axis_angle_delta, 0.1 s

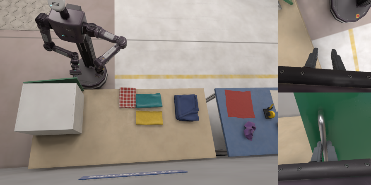R 475 111 1001, 93 25 -27, 26 -97 0, 12. L 372 334 1021, -2 -9 -100, -99 17 0, 33. Base. Camera 1082 691 2686, -34 5 -94, -16 98 10

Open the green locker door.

right position: -2.6 -1.1 0.0; rotation: 0.00 -0.18 0.98 2.6; gripper: 0.0
left position: -0.1 -0.1 0.0; rotation: 0.74 -0.66 -0.10 0.1
base: 0.0 0.0 0.0
